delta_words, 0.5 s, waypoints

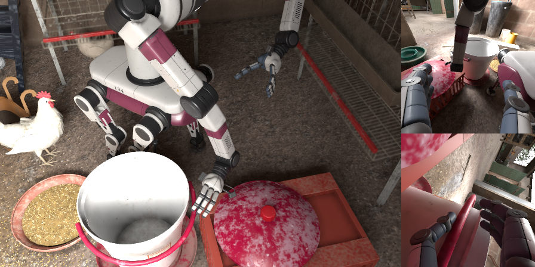R -34 1162 729, -49 30 -82, 24 -86 -46, 44, tips 0 -32 145, 23 30 146, 0 30 147, -23 30 146. L 186 908 1139, -60 38 -70, -76 0 65, 126, tips 0 76 145, 23 -74 147, 0 -74 147, -23 -74 147. Camera 1523, -2 72 69, 100 2 0

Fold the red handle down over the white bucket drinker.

R left 10 down 40 away 22 tipaway 12 ccw 2 tipleft 2 open 1t500500500i500500500m500500500r500500500
